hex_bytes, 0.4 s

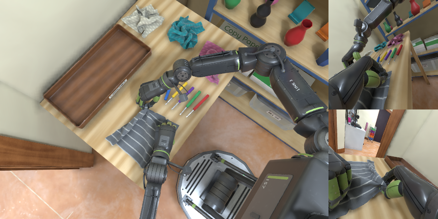R -65 888 241, -21 92 -33, -95 -28 -18, 0, tips 15 44 122, 21 57 125, 4 54 124, -13 52 122, -27 53 109. L 41 919 152, 17 90 41, -13 43 -89, 0, tips 15 -45 123, 21 -53 126, 4 -50 125, -13 -47 122, -28 -49 109. Base. Camera 933, 1 97 25, 100 -1 0

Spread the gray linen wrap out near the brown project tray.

7038A180E6FD7099DFFFA8008008008008008008008008008008008008008008007F87F9803800800800FFF800800800800800800800800800800800800800800800800800800
